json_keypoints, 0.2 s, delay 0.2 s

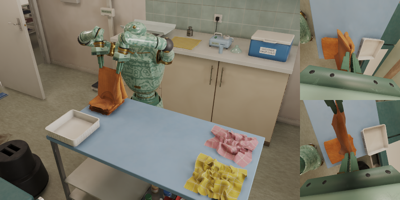R 603 -38 304, 33 21 -92, 94 -16 30, 5. L 625 98 296, 28 -16 -95, 94 -16 31, 6. Base. Camera 1926 851 1001, -79 -33 -52, -38 93 -2
{"right": {"points": [563.2, -63.1, 413.9, 591.6, -36.1, 299.8, 614.8, -40.1, 307.3]}, "left": {"points": [590.7, 117.4, 409.9, 637.1, 96.0, 300.5, 612.4, 100.3, 292.4]}, "base": [0.0, 0.0, 0.000]}

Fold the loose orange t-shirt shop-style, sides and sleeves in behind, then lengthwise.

{"right": {"points": [563.6, -63.0, 413.9, 594.0, -36.4, 300.5, 612.8, -39.6, 306.6]}, "left": {"points": [590.9, 117.6, 409.8, 637.5, 96.1, 300.6, 612.3, 100.4, 292.2]}, "base": [24.4, 56.2, -0.011]}
